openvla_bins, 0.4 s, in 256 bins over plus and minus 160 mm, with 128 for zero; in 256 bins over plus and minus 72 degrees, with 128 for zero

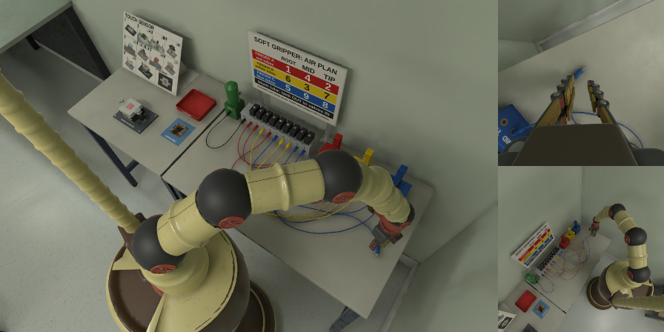R 464 281 1233, 8 52 85, -83 51 -23, 27. Base. Camera 2135, -9 -52 -85

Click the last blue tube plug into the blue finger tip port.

138 127 132 132 155 172 52 128 128 128
